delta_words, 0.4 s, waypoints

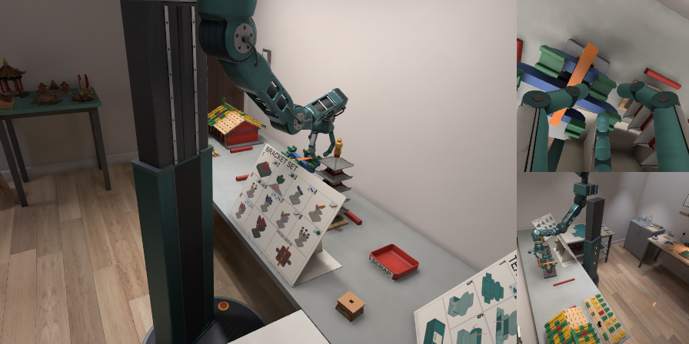R 266 533 1247, 0 100 -2, 38 -2 -92, 44, tips 0 -30 152, 26 15 153, -27 15 152. Base. Camera 729, 2 45 89, 100 -5 0

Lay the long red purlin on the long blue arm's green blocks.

R left 39 up 19 near 49 tipaway 0 close 1t500501500i500500500m499500500 B499500499
